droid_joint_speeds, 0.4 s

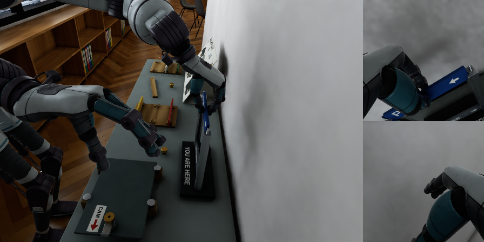R joints -9 46 38 135 11 -60 43, 524 -608 389, 57 -34 -74, 65 -37 67, 119, tips 21 -14 152, 30 130 154, 6 130 155. L joints 95 -3 -86 75 44 -76 69, 756 -314 278, 4 -1 -100, -98 20 -4, 3, tips 21 -46 153, 29 -69 155, 5 -69 155. Torso joints 533. Base. Camera 554 -896 663, 17 79 -58, 98 -16 7

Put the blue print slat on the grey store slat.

[0.00, 0.00, 0.00, 0.00, 0.00, 0.00, 0.00, 0.00, 0.000, 0.000, 0.000, 0.000, 0.000, 0.000, 0.000, 0.000, 0.000, -0.17, -0.02, -0.15, -0.10, -0.15, 0.18, 0.08, 1.00, 0.000, 0.000, 0.000, 0.000, 0.000, 0.000, 0.000, 0.000, 0.000, 0.001, 0.000, 0.000, 0.000]
